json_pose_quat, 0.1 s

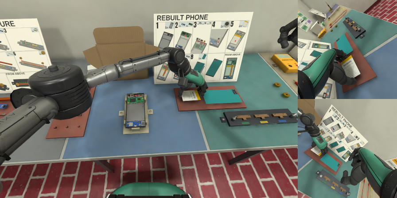R 434 -358 291, -1 0 -100, 98 17 -1, 24, tips 17 20 106, 16 73 108, 6 44 74, -10 40 66, -21 39 59. L 513 -184 32, 0 0 -100, -5 100 0, 75, tips 16 -2 125, 21 -92 125, 4 -92 125, -13 -91 122, -27 -86 110. Base. Head 0 45. Camera 140 0 494, 60 0 -80, 0 -100 0
{"right": {"position": [0.434, -0.358, 0.291], "rotation": [0.004, -0.643, -0.766, 0.002], "gripper": 0.024, "thumb": [0.017, 0.020, 0.106], "index": [0.016, 0.073, 0.108], "middle": [0.006, 0.044, 0.074], "ring": [-0.010, 0.040, 0.066], "little": [-0.021, 0.039, 0.059]}, "left": {"position": [0.513, -0.184, 0.032], "rotation": [0.001, 0.025, -1.000, 0.000], "gripper": 0.075, "thumb": [0.016, -0.002, 0.125], "index": [0.021, -0.092, 0.125], "middle": [0.004, -0.092, 0.125], "ring": [-0.013, -0.091, 0.122], "little": [-0.027, -0.086, 0.110]}, "base": [0.000, 0.000, 0.000], "head": [0.000, 0.785]}

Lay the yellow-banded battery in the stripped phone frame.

{"right": {"index": [0.016, 0.074, 0.108]}, "left": {"position": [0.513, -0.184, 0.038], "gripper": 0.060, "thumb": [0.015, -0.010, 0.125], "index": [0.021, -0.087, 0.125], "middle": [0.004, -0.090, 0.125], "ring": [-0.013, -0.090, 0.122], "little": [-0.028, -0.089, 0.109]}, "head": [0.001, 0.783]}
